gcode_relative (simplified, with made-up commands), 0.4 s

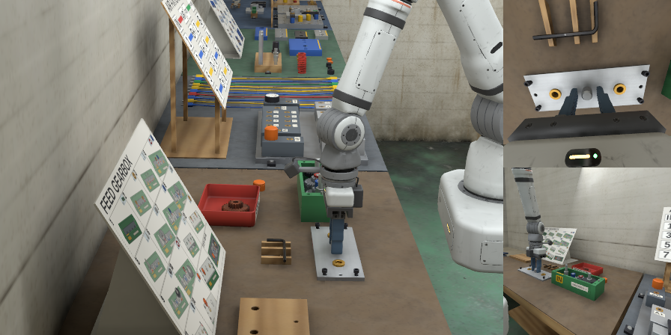R 391 197 23, 0 0 -100, 9 -100 0, 36. Base. Camera 408 1660 672, 9 -94 -33, -99 -10 1

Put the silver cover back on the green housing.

G91 G1 X0.2 Y0.1 Z-2.3 A0.0 B0.0 C0.0 S0.0
